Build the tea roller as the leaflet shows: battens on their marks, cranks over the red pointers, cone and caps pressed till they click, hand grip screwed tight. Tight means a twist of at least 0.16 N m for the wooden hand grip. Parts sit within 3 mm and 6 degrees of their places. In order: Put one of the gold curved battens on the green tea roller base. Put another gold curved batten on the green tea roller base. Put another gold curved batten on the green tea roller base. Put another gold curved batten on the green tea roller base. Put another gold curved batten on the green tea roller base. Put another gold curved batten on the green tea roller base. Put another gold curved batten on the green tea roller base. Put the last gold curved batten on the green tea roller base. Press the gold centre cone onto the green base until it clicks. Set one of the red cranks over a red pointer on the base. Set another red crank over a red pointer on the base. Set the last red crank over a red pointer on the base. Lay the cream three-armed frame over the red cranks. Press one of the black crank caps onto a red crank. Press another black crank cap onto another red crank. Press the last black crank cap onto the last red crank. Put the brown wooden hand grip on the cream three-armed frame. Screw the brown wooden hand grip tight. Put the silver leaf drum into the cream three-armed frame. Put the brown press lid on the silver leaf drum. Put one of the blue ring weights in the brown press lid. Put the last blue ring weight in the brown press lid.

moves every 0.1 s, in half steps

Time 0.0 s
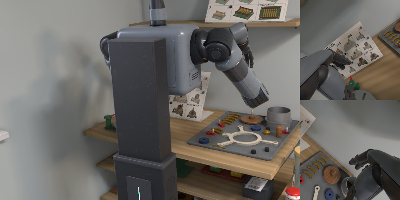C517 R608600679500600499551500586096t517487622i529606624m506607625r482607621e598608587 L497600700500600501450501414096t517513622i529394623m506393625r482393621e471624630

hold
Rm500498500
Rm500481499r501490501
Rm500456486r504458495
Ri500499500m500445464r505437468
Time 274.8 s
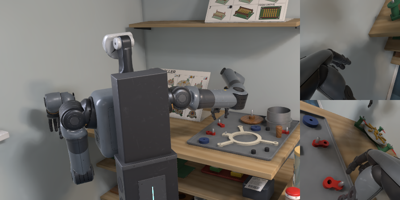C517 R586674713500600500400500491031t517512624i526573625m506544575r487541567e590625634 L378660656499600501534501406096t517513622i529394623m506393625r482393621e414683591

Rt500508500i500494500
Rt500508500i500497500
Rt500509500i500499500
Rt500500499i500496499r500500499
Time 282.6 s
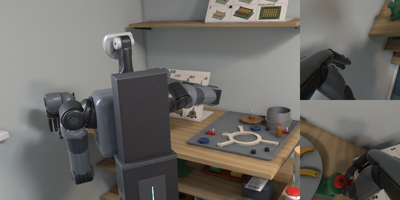C517 R494663754500600500448501586005t517531623i525559625m506545564r486543556e567629667 L378660656499600501534501406096t517513622i529394623m506393625r482393621e414683591

hold
hold
R495500503500470500500
R491500505500442500500t502512497i499490497
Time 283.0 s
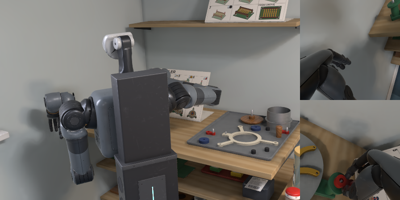C517 R494664754501600500441501581005t517531623i525559625m506545564r486543556e567629668 L378660656499600501534501406096t517513622i529394623m506393625r482393621e414683591

R493500504500456500500
hold
hold
R500500500
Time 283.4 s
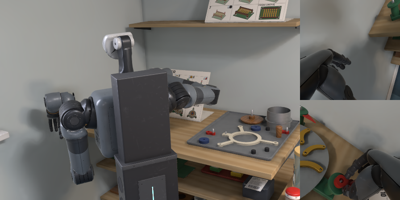C517 R493664755501600500426501568004t517531623i525560625m506545564r486543556e565629669 L378660656499600501534501406096t517513622i529394623m506393625r482393621e414683591

R500500500500502500500
R502500499500516500500
R505500497500530500500
R505500497500536500500
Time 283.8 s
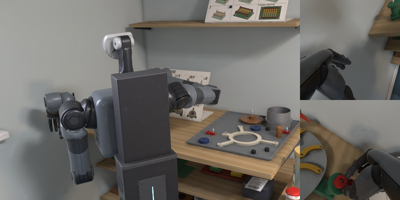C517 R493664755501600500435501576004t516532623i525560625m506545564r486543556e566629668 L378660656500600501534501406096t517513622i529394623m506393625r482393621e414683591

R505502497500534500500
R503502496500522500500
hold
R500500500
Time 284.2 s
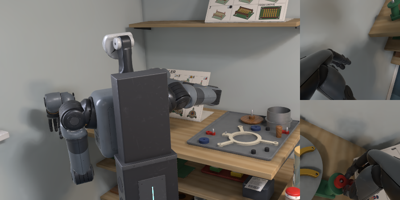C517 R494664754500600500449500586004t516532623i525560625m506545564r486543556e567630667 L378660656499600501534501406096t517513622i529394623m506393625r482393621e414683591

hold
R500502500t502508498i499492497
Rt501503499i500497499
Rt500499500i500501500
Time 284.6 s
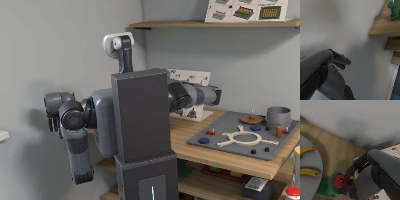C517 R494664754500600500448500586005t516531623i525560625m506545564r486543556e567630667 L378660656499600501534501406096t517513622i529394623m506393625r482393621e414683591

Rt500499500i500501500
Rt500498500i500502500
Rt500498500i500503500
Rt501494500i501507500m500500502r500499502
Rt501495500i501508500m500499505r500499505
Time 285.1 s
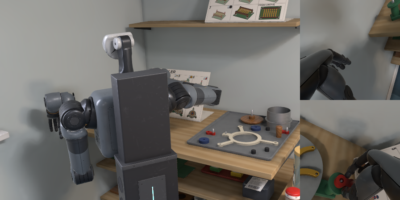C517 R494664754500600500448501586012t516526623i525565625m506545565r487542557e567630667 L378660656499600501534501406096t517513622i529394623m506393625r482393621e414683591

Rt501497500i501507500m500499507r500497506
Ri500502500m500499507r500498506
Ri500499500m500500506r500499505
Rr500500504
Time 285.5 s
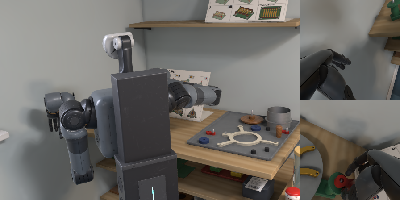C517 R494664754500600500448501586015t517525623i526569625m506543573r487540564e567630667 L378660656499600501534501406096t517513622i529394623m506393625r482393621e414683591

hold
hold
R500496500 L500498500
R500490500e500486500 L500492500e500492500
R500480500e500476500 L500482500e499480498
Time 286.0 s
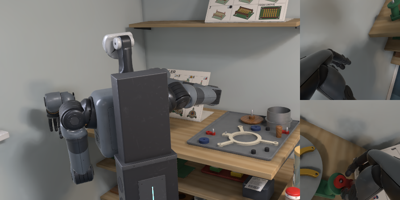C517 R494663754500600499448501586015t517525623i525568625m506544574r487540566e567628667 L378659656500600501534501406096t517513622i529394623m506393625r482393621e414683591

R500472500e500470500 L500472500e501470497
R500464500r500500501e500464500 L499464498e500462500
R500456500e500458500 L499454498e497458504
R500448500e500454500 L500448500e494456510
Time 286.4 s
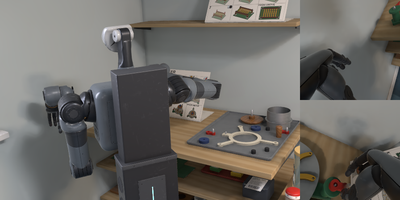C517 R494655754500600500448500586015t517525623i525568625m506544574r487540567e567621667 L378651656500600501534501406096t517513622i529394623m506393625r482393621e414675592

R499450498e500456500 L500450500e496456509
R499456498e500458500 L500456500e499458503
R500460500e500460500 L500460500e502458499
R500460500e500460500 L500460500e502460499
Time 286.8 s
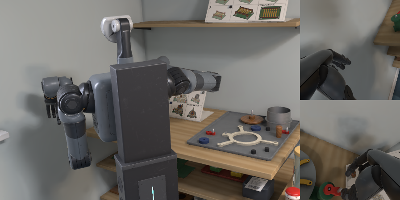C517 R494645754500600500448500586015t517525623i525568625m506544574r487540567e567611668 L378641656499600501534501406096t517513622i529394623m506393625r482393621e413666593

R500458500e500460500 L500458500e500460500
R500460500e502458499 L500460500e499460498
R500460500e502458499 L500460500e499460498
R502460499e500460500 L500462500e502460499
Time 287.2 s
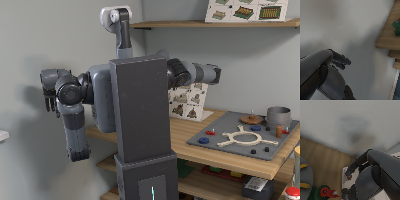C517 R494636754500600500448500586015t517525623i525568625m506544574r487540567e567602668 L378632656499600501534501406096t517513622i529394623m506393625r482393621e413657593

R502458499e500460500 L500458500e500460500
R500462500e500460500 L500460500e501460497
R500460500e500460500 L499460498e502458499
R500458500e500460500 L499460498e500460500
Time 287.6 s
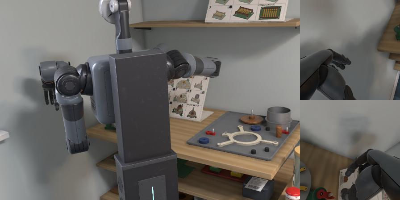C517 R494627754500600500448501586015t517525623i525568625m506544574r487540567e567593667 L378623656500600501534501406096t517513622i529394623m506393625r482393621e413648593

R499460498e500460500 L500460500e500460500
R500458500e500458500 L500458500e500460500
R500460500e500458500 L502460499e502458499
R500460500e500460500 L500460500e500460500
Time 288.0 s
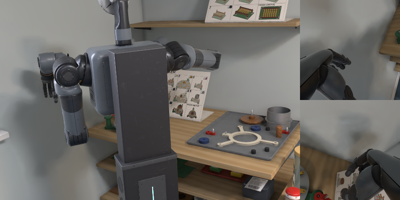C517 R494618754500600500448500586015t517525623i525568625m506544574r487540567e567584668 L378614656499600501534501406096t517513622i529394623m506393625r482393621e413639593

R500460500e500462500 L500460500e500460500
R500460500e500460500 L500460500e500460500
R500460500e500460500 L500460500e501460497
R500462500e500460500 L500462500e502460495
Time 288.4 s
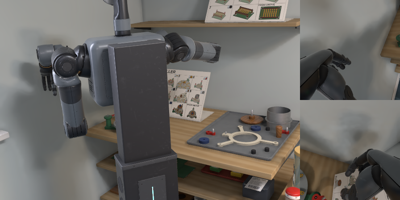C517 R494609754500600500448501586015t517525623i525568625m506544574r487540567e567575667 L378605656499600501534501406096t517513622i529394623m506393625r482393621e413630593

R500468500e501462497 L500470500e505462488
R499478498e501472497 L499478498e506470490
R499488498e500486500 L500488500e503484496
L500496500
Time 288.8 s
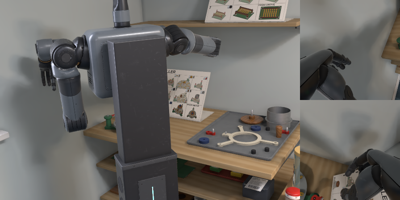C517 R494604754500600500448501586015t517525623i525568625m506544574r487540567e567569667 L378600656500600501534501406096t517513622i529394623m506393625r482393621e414623591

hold
hold
hold
hold
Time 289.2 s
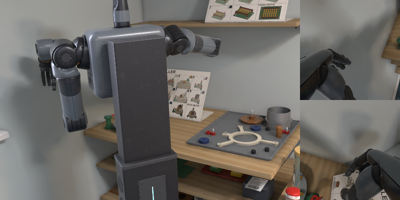C517 R494604754500600500448501586015t517525623i525568625m506544574r487540567e567569667 L378600656499600501534501406096t517513622i529394623m506393625r482393621e414623591

R509492491500502500500
R519490481500506500500
R536502466500514500500
R550520452500522500500
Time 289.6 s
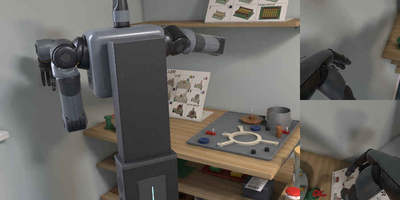C517 R500604749500600500455500589015t517525623i525568625m506544574r487540567e572567663 L378600656500600501534501406096t517513622i529394623m506393625r482393621e414623591

R560534438500528500500
R566542432500534500500
R566548432500536500500
R566550432499536498500
